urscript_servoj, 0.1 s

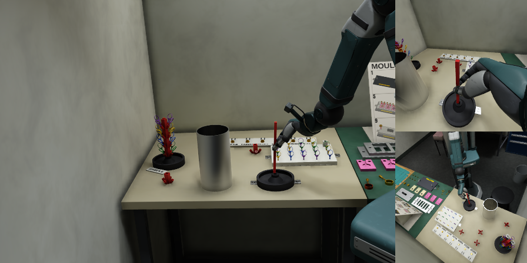R joints 7 17 136 -27 57, 571 -25 127, 50 45 -74, 66 -75 -1, 0, tips 16 38 124, 16 57 125, 7 44 66. Torso joints 577. Base. Camera -373 868 653, 79 -51 -34, -57 -82 -8
servoj([0.1211, 0.2996, 2.3803, -0.4673, 0.9893])
rq_move(255)
set_thumb([0.016, 0.038, 0.124])
set_index([0.016, 0.057, 0.125])
set_middle([0.007, 0.044, 0.066])
set_torso([0.577])
set_base([0.000, 0.000, 0.0000])

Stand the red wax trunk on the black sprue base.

servoj([0.1229, 0.3089, 2.3851, -0.4894, 0.9686])
set_thumb([0.016, 0.044, 0.122])
set_index([0.017, 0.052, 0.123])
set_base([0.000, 0.000, -0.0003])
